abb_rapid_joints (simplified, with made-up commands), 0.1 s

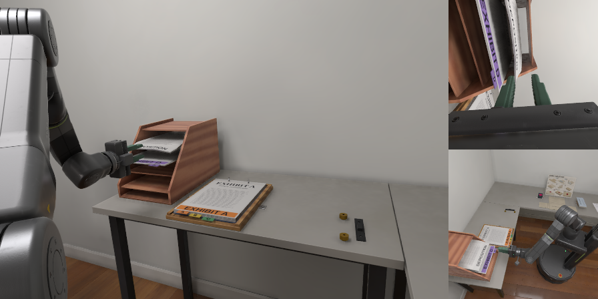R joints -62 57 73 58 -58 50, 558 531 990, 96 29 0, 0 0 100, 27. Torso joints 447. Base. Camera 36 -339 1209, 72 66 -23, 66 -75 -6
MoveAbsJ [-62.3,57.1,72.6,57.8,-57.6,49.5], v10, fine, tool0;
g_MoveTo 26.6;
Set_torso [447.1];
Set_base [0.0,0.0,0.0];

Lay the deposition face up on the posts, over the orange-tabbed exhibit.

MoveAbsJ [-63.3,60.8,64.1,61.4,-55.6,44.1], v400, fine, tool0;
